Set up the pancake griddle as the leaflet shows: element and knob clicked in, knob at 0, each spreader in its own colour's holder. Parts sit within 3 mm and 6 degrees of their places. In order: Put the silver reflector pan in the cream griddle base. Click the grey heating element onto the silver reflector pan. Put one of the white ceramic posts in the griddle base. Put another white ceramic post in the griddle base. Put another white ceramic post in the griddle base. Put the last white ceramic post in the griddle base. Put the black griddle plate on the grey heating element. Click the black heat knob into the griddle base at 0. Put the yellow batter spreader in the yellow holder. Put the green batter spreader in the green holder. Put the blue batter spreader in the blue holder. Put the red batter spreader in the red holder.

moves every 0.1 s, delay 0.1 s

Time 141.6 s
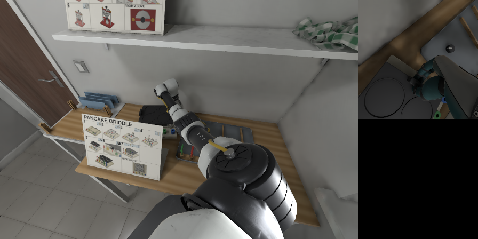C546 R487653415453588500588547501010t513536625i521561625m505561624r490543555l478541551e508597334 E451546

hold
hold
R501496498
Rt502529488
hold
hold
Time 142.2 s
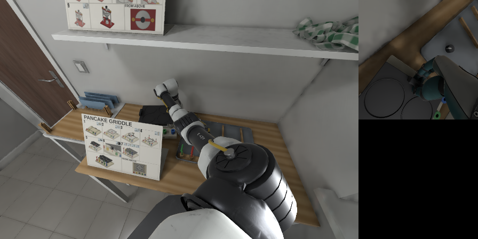C546 R488653414453588500588547501010t513536625i521561625m505561625r490543555l478541551e508597334 E451546

R501496497
hold
hold
hold
hold
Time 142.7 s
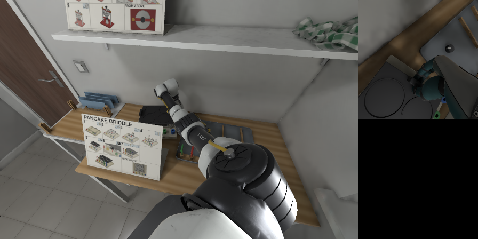C546 R488653414453588500588547501010t513536625i521561625m505561625r490543555l478541551e508598333 E451546

R500497499500500500500t500515495i500489496m500492496
Rt501500500i500499500m500499500
Rt500498500i500502500m500502500
Rt500496500i499504500m500504500
Rt500493500i500506500m500506500r500499502l500499501
Rt501493499i501506500m501506500r500496503l500498505
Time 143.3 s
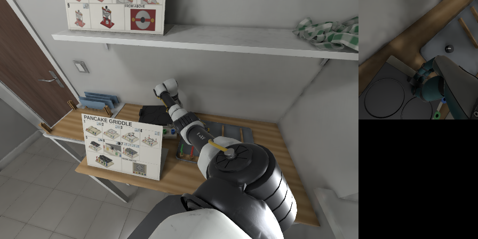C546 R488653415454589500589546501016t513532625i521564625m505564625r490543555l478541551e507597334 E451546

R500499497t501496499i502501500m501501500r500499505
Rt501500499i502498500m501498500r500499504
R502494498t501501500r500500506l501500502
R506486498l501500502
R511475498501500499500r500500504
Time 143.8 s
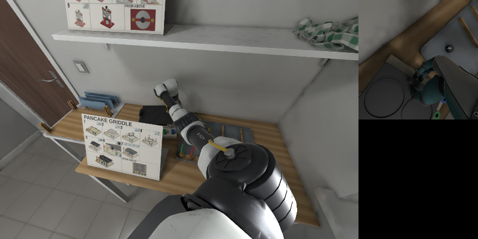C546 R488653414453588500588547501024t514527624i523566626m506566625r490540562l478539556e508597334 E451546

R513466497502499498500l500500502
R510460496502499498500
R504457497l500500502
R500461498
R498467500498501501500
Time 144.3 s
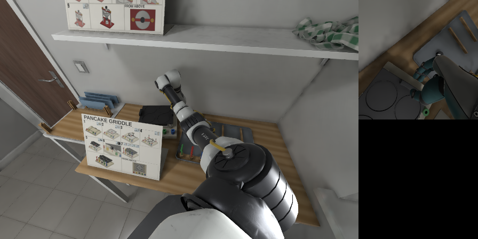C546 R492637414455589502589545503024t515527624i523566626m506566625r490540566l478539559e514598335 E451546

R499478500498501502500
R500488499
R501495498
hold
hold
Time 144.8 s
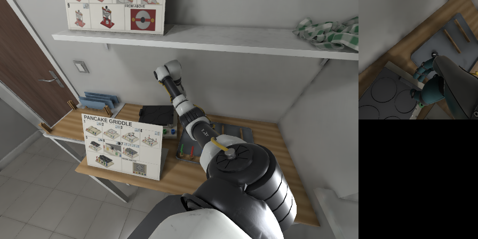C546 R492628414454589501589546501024t515527624i523566626m506566625r490540566l478539560e513594337 E451546

hold
Rt500496501i500506501m500497498
Rt500484502i498519502m499484486
Rt500471501i495531501m499479470
Rt500467498i495531498m500482461
Rt500476496i494520495m501493469
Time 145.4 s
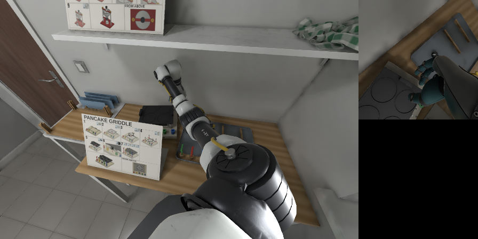C546 R492628414454589501589546502041t515512627i521586628m505550609r490540566l478539560e513594337 E451546

Ri496509497m501499481
hold
Rm500501496
Rt500504501i499497501
R504500498501497499500t500517502i499488502
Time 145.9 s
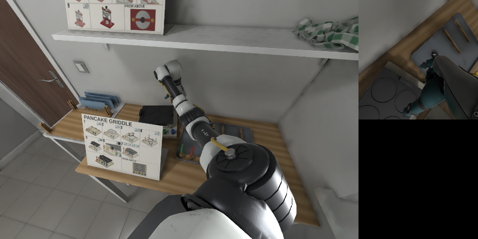C546 R492628414454589501589546502072t515488623i515606624m506543575r490540566l478539560e513594337 E451546

R509503497502493498500
R515506495503489496500t500513500i500487500
R518508494504485494500t500510500i500490500
R523510491505482492500t500511500i500489500
R528511489505479490500t500506500i500490500
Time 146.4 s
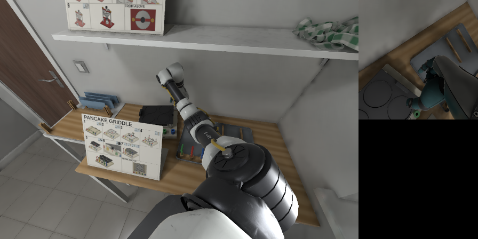C546 R497631413458591498590541516044t515507624i515588625m506544574r490540566l478539560e519598335 E451546

R531512486504478488500t500504500i500496500
R532512485503478487500t500499500
R533513483502477486500t501509499i501491499m500500499r500500499l501500499
R533513482502477485500t500499500i500499500m500499500r500499500l501500500
R532515481501478485500t500501500i500499500r500500501
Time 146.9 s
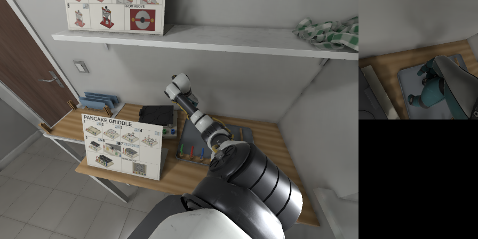C546 R513638407480598492583521552031t515515625i515579625m506544574r490540566l479539559e538606328 E451546

R531517480500479485500t500498500i500503500m500500501r500500501
R529519481499481486500
R526522482499482487500
R520526486499486491500
R513529490499492495500
